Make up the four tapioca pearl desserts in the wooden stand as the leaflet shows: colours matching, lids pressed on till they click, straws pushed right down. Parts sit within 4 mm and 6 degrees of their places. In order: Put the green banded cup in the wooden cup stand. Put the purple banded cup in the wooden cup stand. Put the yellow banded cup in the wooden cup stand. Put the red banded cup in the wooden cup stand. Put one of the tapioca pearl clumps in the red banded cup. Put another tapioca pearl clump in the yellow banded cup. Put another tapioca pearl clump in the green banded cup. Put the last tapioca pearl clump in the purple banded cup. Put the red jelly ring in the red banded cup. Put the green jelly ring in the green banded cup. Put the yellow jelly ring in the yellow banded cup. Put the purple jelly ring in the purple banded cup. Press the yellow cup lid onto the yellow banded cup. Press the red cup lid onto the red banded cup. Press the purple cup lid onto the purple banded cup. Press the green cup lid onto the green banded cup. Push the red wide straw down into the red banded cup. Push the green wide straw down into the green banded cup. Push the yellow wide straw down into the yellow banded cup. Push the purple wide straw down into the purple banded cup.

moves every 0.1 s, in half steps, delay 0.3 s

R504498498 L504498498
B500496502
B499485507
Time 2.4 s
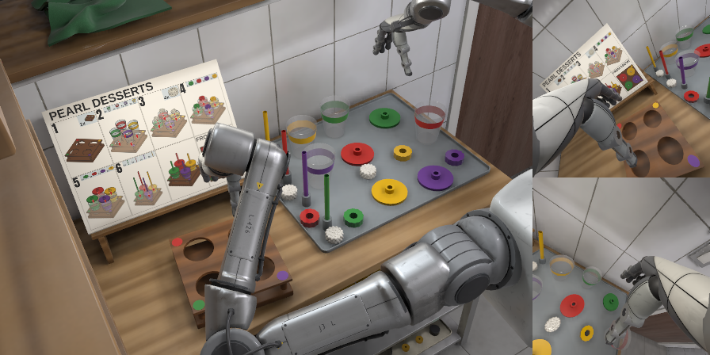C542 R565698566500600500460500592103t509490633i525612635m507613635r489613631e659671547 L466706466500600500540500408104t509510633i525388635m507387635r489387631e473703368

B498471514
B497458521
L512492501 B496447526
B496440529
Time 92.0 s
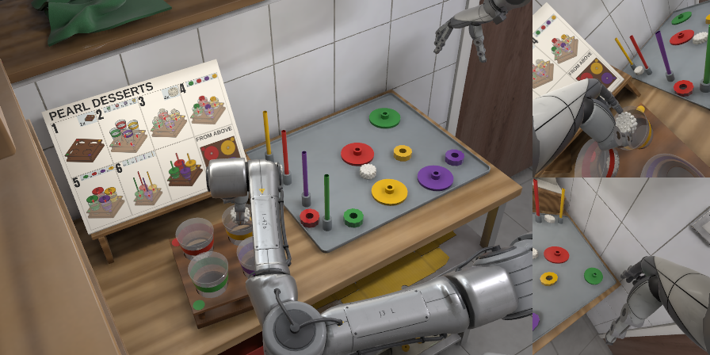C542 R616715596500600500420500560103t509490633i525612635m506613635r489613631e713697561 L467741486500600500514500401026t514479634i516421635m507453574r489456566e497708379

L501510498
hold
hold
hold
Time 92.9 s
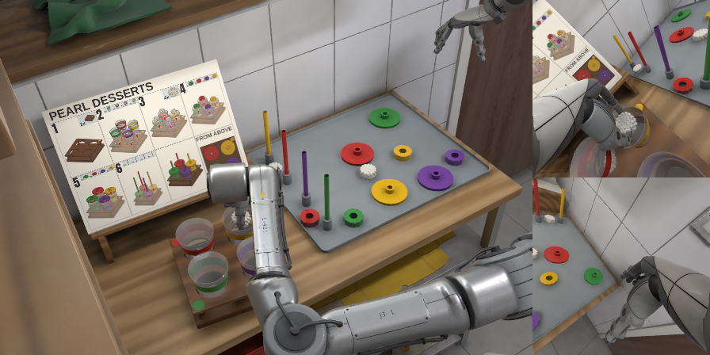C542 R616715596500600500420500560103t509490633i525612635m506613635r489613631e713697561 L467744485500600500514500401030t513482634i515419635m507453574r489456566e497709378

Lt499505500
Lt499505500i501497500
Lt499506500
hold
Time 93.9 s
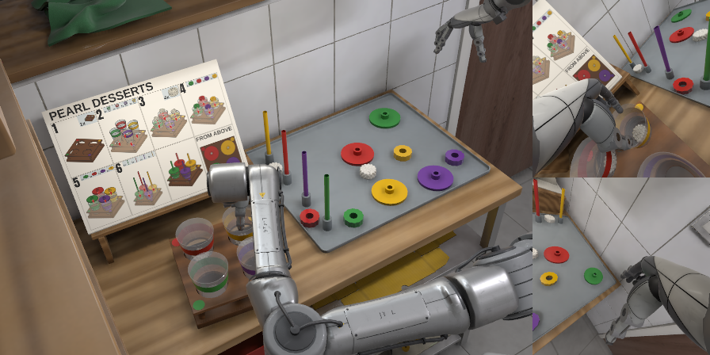C542 R616715596500600500420500560103t509490633i525612635m506613635r489613631e713697561 L467743486500600500514500401032t513485634i517420634m507453574r489456566e497709378

L503446500t500499500i499500500m500500501
L503456500t500496499i500505499m500500498r500500499
L503480500t500498500i499501500m500501500r500500501
Lt500498500i500501500m500500501r500500501
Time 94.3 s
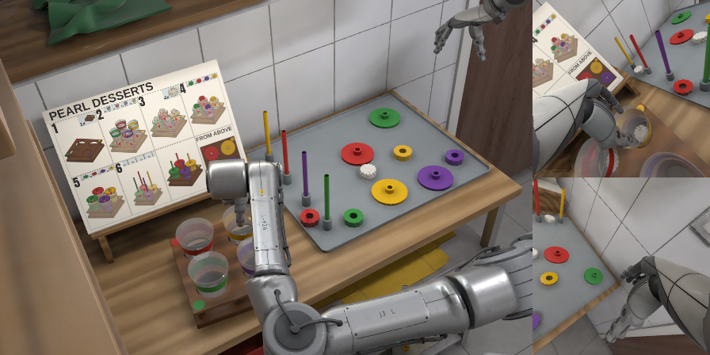C542 R616715596500600500420500560103t509490633i525612635m506613635r489613631e713697561 L467738485500600500514500401027t513480634i517421635m507453580r489457571e497707379

L501498498i500498500m500500501
Li500499500
hold
Le499490504
Le502470497
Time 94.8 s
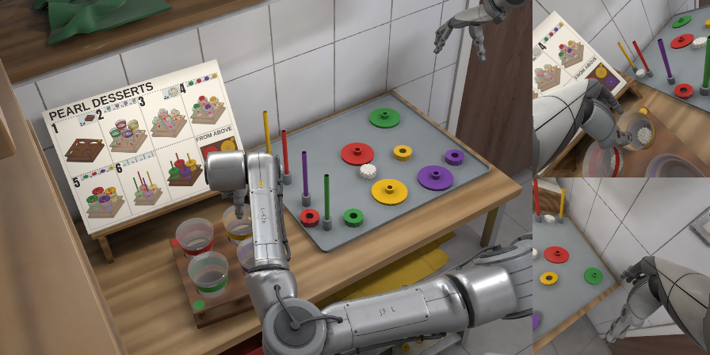C542 R616715596500600500420500560103t509490633i525612635m506613635r489613631e713697561 L467735485500600500514500401024t514478634i516422635m507453580r489457571e497706379

Le505456494
Le505450496
Le506452499
Le505456504
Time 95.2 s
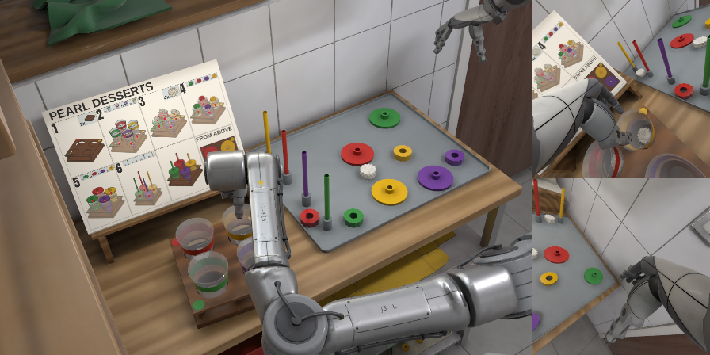C542 R616715596500600500420500560103t509490633i525612635m506613635r489613631e713697561 L467735485500600500514500401024t514478634i516421635m507453580r489457571e497700378

Le505464504
Le506466502
Le506462505
Le505468506
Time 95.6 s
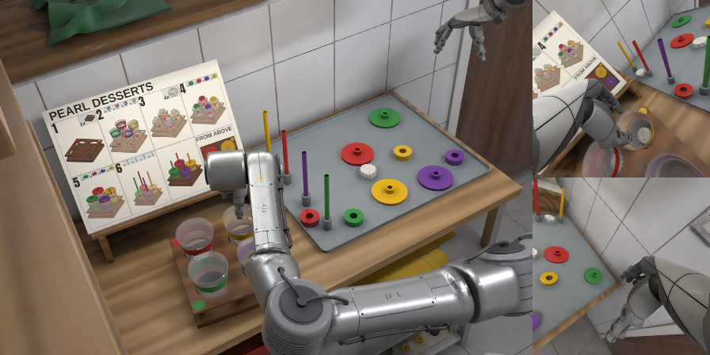C542 R616715596500600500420500560103t509490633i525612635m506613635r489613631e713697561 L467735486500600500514500401024t514478634i516421635m507453580r489457571e499691377

Le504472508
hold
Le500492507
hold
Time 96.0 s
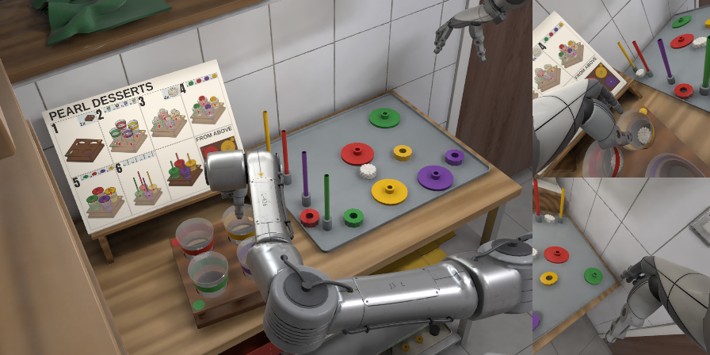C542 R616715596500600500420500560103t509490633i525612635m506613635r489613631e713697561 L467735485500600500514500401024t514478634i516421635m507453580r489457571e500683378

hold
L503498500500498500500i500499500
L509492512500492500500t500504500i500496500
L518488526499484502500t499507500i500493500
